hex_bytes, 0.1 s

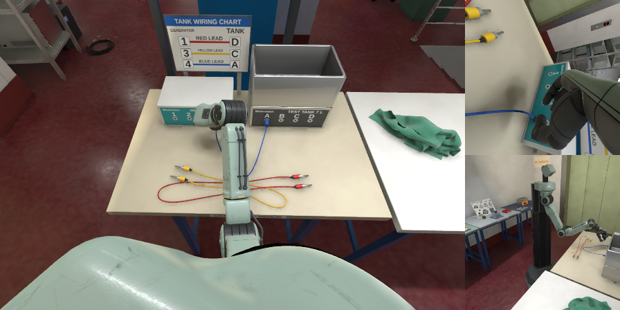R -70 653 604, 23 82 53, -94 5 33, 12, tips 22 34 129, 23 79 130, 8 52 89, -13 48 79. Base. Head 39 55. Camera 741, 0 81 58, 100 0 0

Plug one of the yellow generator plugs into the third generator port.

88A7F37CD89D8E3917E37800800800800800800800800800800800800800800800800800
